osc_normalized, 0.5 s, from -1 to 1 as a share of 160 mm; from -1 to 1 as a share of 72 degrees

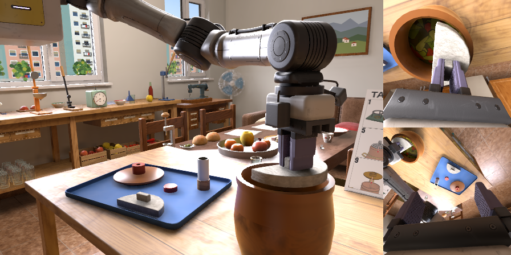R 445 60 534, -2 12 -99, -61 -79 -9, 94. L 649 259 186, 0 0 -100, 91 -41 0, 14. Camera 843 -169 324, -69 70 -18, 71 70 -3

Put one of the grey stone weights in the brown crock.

[0.000, 0.000, 0.000, 0.000, 0.000, 0.000, -1.00, -0.003, 0.004, -0.313, 0.000, 0.000, 0.000, 1.00]
